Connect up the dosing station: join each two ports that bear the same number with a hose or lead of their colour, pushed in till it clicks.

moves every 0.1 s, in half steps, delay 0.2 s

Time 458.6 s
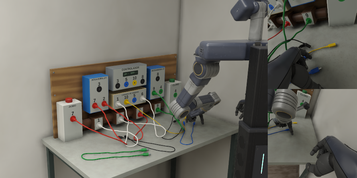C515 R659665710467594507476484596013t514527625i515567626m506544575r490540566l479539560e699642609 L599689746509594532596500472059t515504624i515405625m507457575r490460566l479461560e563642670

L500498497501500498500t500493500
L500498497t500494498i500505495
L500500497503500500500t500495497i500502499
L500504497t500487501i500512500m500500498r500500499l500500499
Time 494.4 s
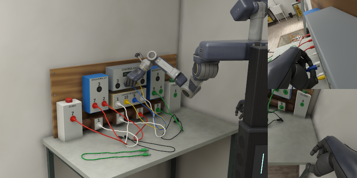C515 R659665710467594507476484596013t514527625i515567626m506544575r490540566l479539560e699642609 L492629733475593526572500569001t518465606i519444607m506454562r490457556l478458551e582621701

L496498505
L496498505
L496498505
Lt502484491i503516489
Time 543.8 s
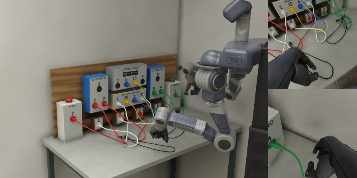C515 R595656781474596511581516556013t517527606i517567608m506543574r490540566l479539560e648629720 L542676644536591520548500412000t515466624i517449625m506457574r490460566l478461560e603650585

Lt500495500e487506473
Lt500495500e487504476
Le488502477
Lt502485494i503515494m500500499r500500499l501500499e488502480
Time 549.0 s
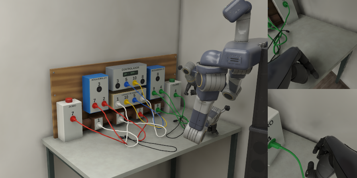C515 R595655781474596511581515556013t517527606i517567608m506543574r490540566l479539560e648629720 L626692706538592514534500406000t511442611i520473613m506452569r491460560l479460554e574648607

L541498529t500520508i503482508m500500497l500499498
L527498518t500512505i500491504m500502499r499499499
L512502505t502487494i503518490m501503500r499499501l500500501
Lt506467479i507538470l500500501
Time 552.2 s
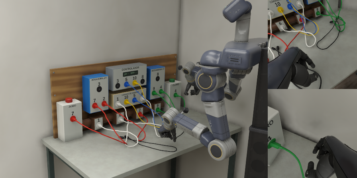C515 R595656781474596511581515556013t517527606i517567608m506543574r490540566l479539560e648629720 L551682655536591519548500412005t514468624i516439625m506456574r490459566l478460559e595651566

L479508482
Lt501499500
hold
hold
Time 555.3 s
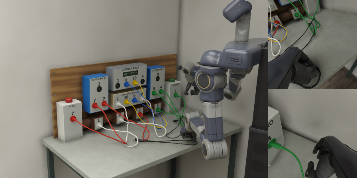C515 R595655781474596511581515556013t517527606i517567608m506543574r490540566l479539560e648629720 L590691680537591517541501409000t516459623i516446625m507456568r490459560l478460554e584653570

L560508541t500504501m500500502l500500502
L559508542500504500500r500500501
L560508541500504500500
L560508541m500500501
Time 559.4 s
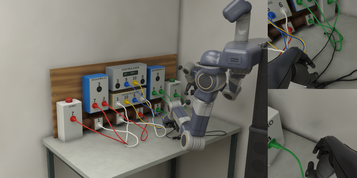C515 R595656781474596511581516556013t517527606i517567608m506543574r490540566l479539560e648629720 L563682695536591520548500412004t515467625i516440625m506457574r490460566l479461559e567652585

L500506500500458500500
L499508502500446500500
L499510502500442500500
L499508502500440500500
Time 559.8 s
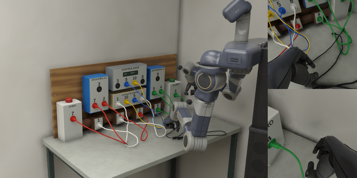C515 R595656781474596511581515556013t517527606i517567608m506543574r490540566l479539560e648629720 L562683695529591529571500430004t515467625i516440625m506457574r490460566l479461559e570653584

L499508504500440500500
L499508504500440500500
L499508504502440501500
L499508504502442501500
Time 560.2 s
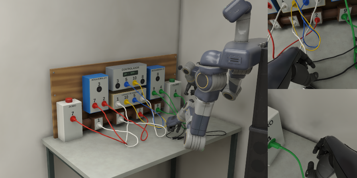C515 R595656781474596511581515556013t517527606i517567608m506543574r490540566l479539560e648629720 L561685697513592538595500467004t515467625i516440625m506457574r490460566l479461559e569652591

L499514504501452498500
L499520502501464498500
L498526496500480500500
L495526490
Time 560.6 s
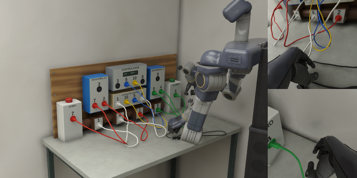C515 R595656781474596511581515556013t517527606i517567608m506543574r490540566l479539560e648629720 L560689698498591541600500503004t515467625i516440625m506457574r490460566l479461559e569649602

L486518483
L478516473498500499500
L473514467
L470514464t495498499i499497500
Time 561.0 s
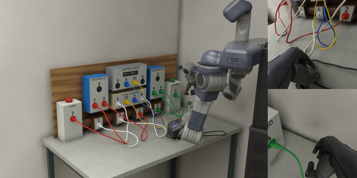C515 R595655781474596511581516556013t517527606i517567608m506543574r490540566l479539560e648629720 L558691696497591542600500506005t519469625i516441625m506457574r490460566l479461559e569650600

L470514461t494497499i499496501
L470512458t493497499
L471512457t492497499i499495502
L472512455t492498500i499494502
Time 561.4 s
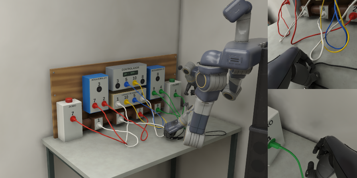C515 R595656781474596511581516556013t517527606i517567608m506543574r490540566l479539560e648629720 L552691690498591542600500506003t519467624i516442624m506457574r490460566l479461559e570652592

L474514454t492499500
L474514454i498494501
L472514453t492500499i498494501
L472514450497502500500
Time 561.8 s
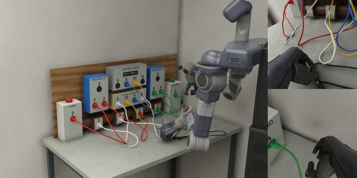C515 R595656781474596511581516556013t517527606i517567608m506543574r490540566l479539560e648629720 L547691682498591542600500506003t517466625i516440625m506457574r490460566l479461559e574653583

L470514448497504500500t492500499
L470514448497506500500t492501500
L472514450i498494501
L472514450494504500500
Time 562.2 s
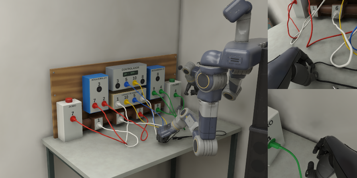C515 R595656781474596511581516556013t517527606i517567608m506543574r490540566l479539560e648629720 L541691673499591542600500503003t515466624i515439625m506457574r490460566l479461559e581653574

L470516448494506500500i499496501
L470516448497506500500t492501499
L470516446497506500500
L466516445497506500500i499497500
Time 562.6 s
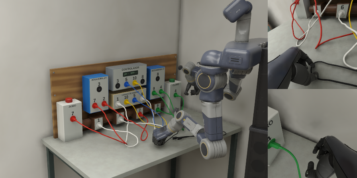C515 R595656781474596511581516556013t517527606i517567608m506543574r490540566l479539560e648629720 L535691664500591542600500499005t515467624i515438626m506457574r490460566l479461559e588652568

L460516439497506500500i499497500
L457514437497508500500
L454514437497510500500t496500500i500501500
L454514437497510500500t500492498i502510497m500500499r500500498l500500499
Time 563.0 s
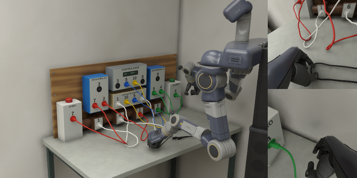C515 R595656781474596511581516556013t517527606i517567608m506543574r490540566l479539560e648629720 L527691654503591542600500493005t515467624i515438625m506457574r490460566l479461559e595651564

L454514437496510502500t501482494i503519493m500500497r500500497l500500497
L455512438496510502500t500480492i503519492
L454508440499510502500t498487495i502511496m500500497r500500497
L454506440499510502500t497492497i501507497m500500497r500500497l501500498
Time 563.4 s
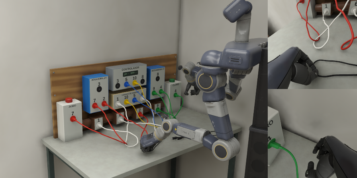C515 R595656781474596511581516556013t517527606i517567608m506543574r490540566l479539560e648629720 L518692642506591541599500485000t520459621i517449622m506457572r490460564l479460557e598650563

L454506440499508502500t497494498i501505498m500500497l501499498
L456508441497508500500t496497499i500502500m500500497r500500497l501499498
L456508441497508500500t496499500i500499501m500500497l500500498
L454508440499506502500t496501501i500497502m500500497r500499497l500500498
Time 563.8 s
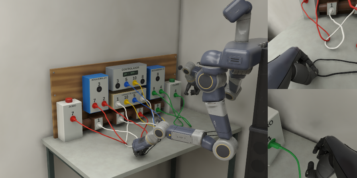C515 R595655781474596511581516556013t517527606i517567608m506543574r490540566l479539560e648629720 L508692631509591540598500479000t520459622i517449622m507456568r490460560l479460555e598651566

L454508440499506502500m500499498r499499499
L454508440498506499500t495501501i499496502r499498500l500499500
L454508440498506499500m500500502r500499501l500500501
L454508440499506502500t496502500m500501503r500500502l500500502
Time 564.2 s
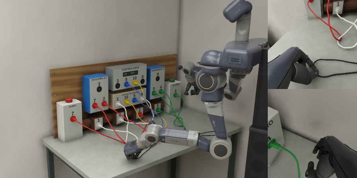C515 R595656781474596511581516556013t517527606i517567608m506543574r490540566l479539560e648629720 L499692620511591540597500474000t520461623i517449623m507456565r490459559l479459553e593652572

L454510440499506502500t496501500m500501504r500500503l500501503
L454510440497506500500m500500503
L455510438497506500500t496501501r500500502
L455510438499506502500i499495502m500500502r500500502l501500501
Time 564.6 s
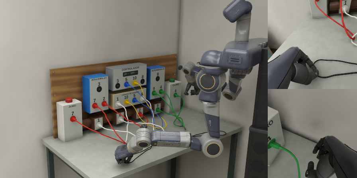C515 R595656781474596511581516556013t517527606i517567608m506543574r490540566l479539560e648629720 L489691609513591540595500470000t520462623i517449624m507457569r490459562l478460556e583654580

L457510440499506502500
L457510442497506500500l501500501
L463510450497506500500i499496501m500500501
L474510459
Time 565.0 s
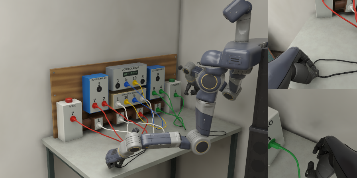C515 R595656781474596511581516556013t517527606i517567608m506543574r490540566l479539560e648629720 L480691598515591539594500465000t520461624i517448624m507457571r490459563l479460557e569652586

L488510474r500501501
hold
Ll500501501
hold
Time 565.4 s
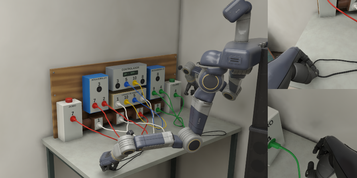C515 R595656781474596511581516556013t517527606i517567608m506543574r490540566l479539560e648629720 L476691594515591539593500464000t520461624i517448624m507457572r490460564l479460557e564651586

R500496494 L499508492m500500501
R496494483500496503500 L499502492t495504501i499494502
R490490468498492506500 L501492493t495508501i498489502m500500502r500500501l500500501
R483482440492484512500 L501474493t496511500i498487501r500500502
R475474418490478518500 L501456496t499509500l500500501
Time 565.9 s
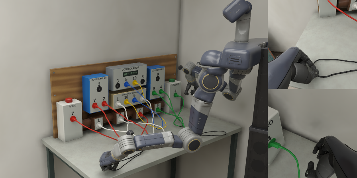C515 R594655779472595510580517558013t517527606i517567608m506543574r490540566l479539560e649631719 L476691593515591539593500464000t518462624i516446625m507457573r490460564l479461558e564651586

R473470403489474519500e511522472 L501444498500502503500
R469472395487470521500e508520472 L502438504500506503500i500498500
R464482391490468518500e502524470 L500432516503514503500t500501500
R463494389495468512500e496528465 L497428529507524504500
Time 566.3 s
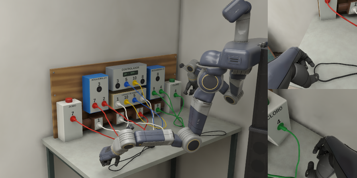C515 R588649760460591498566531569013t517527606i517567608m506543574r490540566l479539560e651636712 L476681593515591538593501463012t515472624i515435625m507456574r490460566l479461559e562651587

R460510390506466505500e496532455 L495424546513536503500
R459526391514466502500e501534443 L495418559517546504500
R459534391519466503500e506536434 L494416566517552504500
R460536392521464503500e511534428 L492416567519554503500
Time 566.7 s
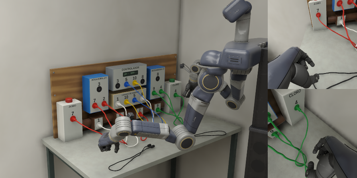C515 R579649736455589488545534583013t517527606i517567608m506543574r490540566l479539560e651643702 L475665601521589541583506444012t515473624i515434625m507456574r490460566l479461559e550646589

R464536401520466504500e512530421 L494422563518550500500
R465532412519470506500e519518440 L496428557517546499500
R465534418518472507500e526498485 L495428559517546499500
R461544419516470506500e526486525 L492422567518550497500e430434498
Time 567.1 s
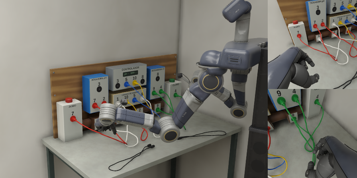C515 R570657714456589490521521595013t517527606i517567608m506543574r490540566l479539560e654649687 L474648616536584541555516418012t515473624i515434625m507456574r490460566l479461559e534636591

R460556424515470507500e516482537 L494420571518552494500e429426481
R458562432513472509500 L494424566516550493500e432418478
R459562444512476508500 L496438551514540493500e442418487
R462558452510478506500 L498458533510526495500e461434496
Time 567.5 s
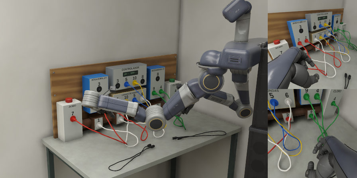C515 R561667697453588492499509600013t517527606i517567608m506543574r490540566l479539560e658646693 L473631630553577534522527406012t515473624i515434625m507456574r490460566l479461559e519620589

R470548461508482506500 L502476520505514497500e479458500
R481532473503488505500 L502488510504506498500
R490518484502492504500 L503496503
hold
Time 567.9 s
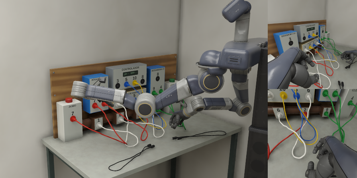C515 R553679688450586491484501599013t517527606i517567608m506543574r490540566l479539560e655646694 L473623636562574528505532405012t515473624i515434625m507456574r490460566l479461559e513610589

R501502498
hold
hold
hold
hold
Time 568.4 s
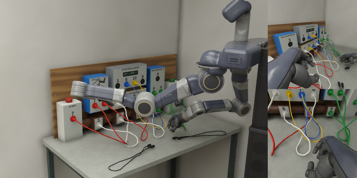C515 R552681687449586490482500598013t517527606i517567608m506543574r490540566l479539560e655646695 L473623636562573529505533406012t515473624i515434625m507456574r490460566l479461559e513610589

R502498501 L506498502
hold
R503498500
hold
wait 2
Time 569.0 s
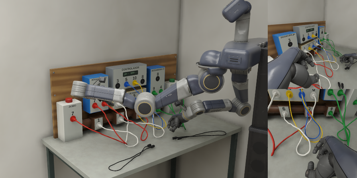C515 R552680687449586490482500598013t517527606i517567608m506543574r490540566l479539560e655646695 L473623637562573529505533406012t515473624i515434625m507456574r490460566l479461559e514610589

B494494508
B484483521
B474472534
B469467539
B471469537
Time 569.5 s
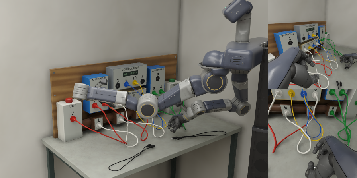C515 R555681684450586488476500597013t517527606i517567608m506543574r490540566l479539560e659645699 L479623630561573532511533406012t515473624i515434625m507456574r490460566l479461559e524611585

B479478527
hold
hold
hold
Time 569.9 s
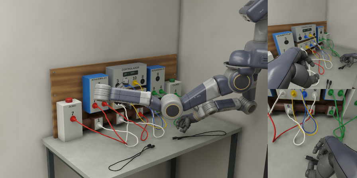C515 R566680682450585483469500595013t517527606i517567608m506543574r490540566l479539560e665646703 L495621622556574537518533407012t515473624i515434625m507456574r490460566l479461559e539610580

hold
hold
hold
hold
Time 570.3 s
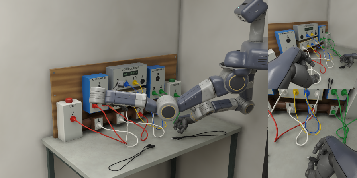C515 R562681681451586484469500595013t517527606i517567608m506543574r490540566l479539560e664646703 L491623621558573537518533407012t515473624i515434625m507456574r490460566l479461559e538611580

hold
hold
hold
R499510504
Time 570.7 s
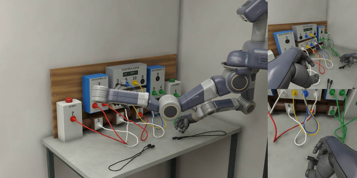C515 R563681682451586484469500595013t517527606i517567608m506543574r490540566l479539560e665646703 L492623621557573537518532407012t515473624i515434625m507456574r490460566l479461559e538610580

R497522510500498500500
R491536516
R486546520500498500500
R490546515
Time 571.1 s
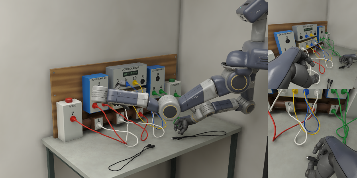C515 R562685683451586483468500595013t517527606i517567608m506543574r490540566l479539560e664646704 L492622621557573537518533407012t515473624i515434625m507456574r490460566l479461559e538611580

R495540509502498501500t500504500i500496500
R499528504t500505500i500495500
R502518501
R503510500i500495500
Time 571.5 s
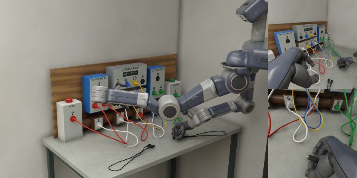C515 R560694686451586483467500594009t517530606i518564608m506543574r490540565l479539559e664646704 L492623621557573537518533407012t515473624i515434625m507456574r490460566l479461559e538610580

Ri501495500
Rt500502500i501495500
Rt499503500i500495500
Rt499504500i500501500
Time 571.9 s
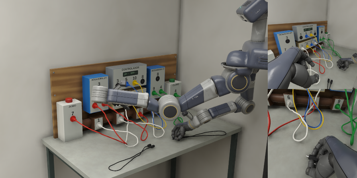C515 R559694686452586483466500594004t518532606i518559608m506543574r491540564l479539559e664646704 L492623621557573537518533407012t515473624i515434625m507456574r490460566l479461559e538610580

Rt499500500i500499500
Rt500510494i502489493m500500498r499500501l500500499
Rt502521487i505478485m500500497r499500498l500500497
Rt503527481i506474479l501500498
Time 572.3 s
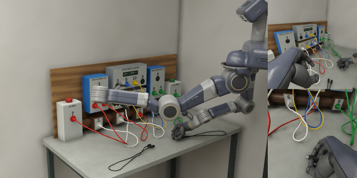C515 R559694686452586483466500594002t519534606i518558608m506543574r490540564l479539559e664646704 L492623621557573537518533407012t515473624i515434625m507456574r490460566l479461559e538610580

Rt501514492i503486491m500499500r500500499l501500500
R503504500t500499500i500501500m500500502r501500502l500500502
Rt499498500i499502500
Rt499496501i499504500
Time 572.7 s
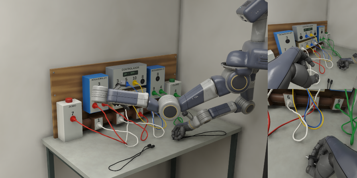C515 R560695686451586483467500594001t519534606i519557608m507543573r490540562l479539558e664646704 L492623621557573537518533407012t515473624i515434625m507456574r490460566l479461559e538610580

R507502501497496503500t499496502
R512500505496492507500t499498500i500500501r499500503
R512500505498492509500t499506499i501495500
Rt499506499
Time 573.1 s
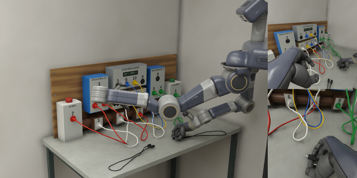C515 R560695686450584480464500593008t519530607i518561608m507543574r491540565l478539559e665644707 L491623621557573537518533407012t515473624i515434625m507456574r490460566l479461559e538610580

R503500500i501494500
Rt500505497i501493496r500500499
Rt502518489i504482487m500500498r500500497l501501498
Rt504527481i506475479m500500497
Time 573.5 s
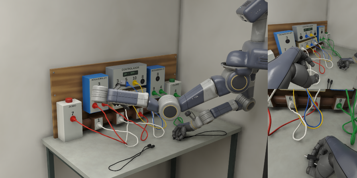C515 R561695686449583479462500593002t518533607i519557609m507543574r490540566l478539559e666643709 L492623621557573537518533407012t515473624i515434625m507456574r490460566l479461559e538610580

R503500500t503522486i505479485m500500497r500500497l501501497
Rt502521487i505480486m500500497r500500497
Rm500500497l500500498
Rm500500497r500500497l500500498
